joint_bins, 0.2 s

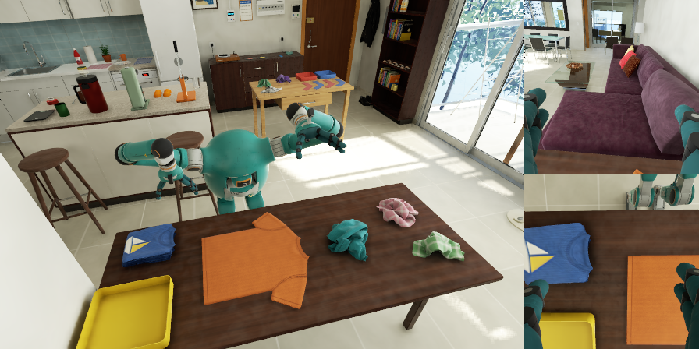R joints 169 89 -104 100 131 -115 -41, 404 -298 286, -17 -1 -99, 0 100 -1, 126, tips 0 -75 146, 12 74 147, -12 74 147. L joints 150 76 -66 100 -123 79 -33, 638 204 518, 98 1 -19, 0 -100 -1, 126, tips 0 75 145, 12 -74 147, -12 -74 147. Torso joints 312. Base. Camera 1316 -145 959, -80 18 -58, 25 97 -5

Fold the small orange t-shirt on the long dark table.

128 127 128 128 128 128 128 255 128 128 128 128 128 128 128 128 128 128 129 128 128 128 128 128 255 128 128 128 128 128 128 128 128 128 128 135 117 131
